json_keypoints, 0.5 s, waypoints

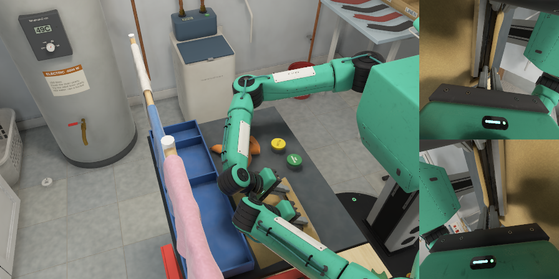R 463 -20 49, -81 1 -59, 59 -1 -81, 5. L 466 100 51, -80 1 -60, -60 2 80, 7. Base. Camera 831 517 923, -17 -68 -71, -95 29 -5
{"right": {"points": [560.0, -20.8, 119.2, 455.7, -20.0, 58.7, 470.3, -20.1, 38.5]}, "left": {"points": [562.3, 98.7, 122.3, 457.9, 99.9, 61.6, 474.1, 99.4, 39.7]}, "base": [0.0, 0.0, 0.000]}

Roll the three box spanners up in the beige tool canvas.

{"right": {"points": [560.5, -20.5, 118.6, 457.4, -19.9, 56.4, 469.1, -20.1, 40.2]}, "left": {"points": [562.9, 99.2, 121.5, 458.3, 100.3, 61.2, 474.3, 99.8, 39.4]}, "base": [0.2, -0.2, 0.001]}
